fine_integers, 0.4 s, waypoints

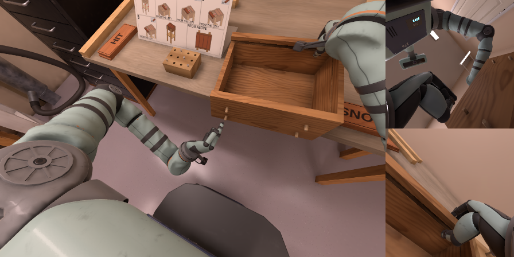R 700 -78 817, 26 0 -97, 97 -1 26, 14, tips 10 27 103, 17 52 105, 1 54 106. L 387 92 792, 93 -26 24, 34 45 -82, 0, tips 18 -37 68, 15 -40 104, 5 -37 62. Base. Head 27 50. Camera 223 35 1179, 29 29 -91, 43 -89 -15
70014,-7846,81677,20973,20691,2730,1391,967,2657,10322,1697,5199,10509,74,5419,10584,38660,9200,79199,-5122,13108,-10804,0,1794,-3706,6755,1472,-3963,10410,494,-3687,6219,0,0,0,4711,8716

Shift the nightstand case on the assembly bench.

69931,-7745,81793,20991,20649,2759,1465,983,2503,10329,1716,5299,10510,99,5510,10586,38652,9210,79201,-5114,13106,-10800,0,1801,-3737,6713,1477,-3926,10489,492,-3686,6209,20,-5,-3,4696,8714
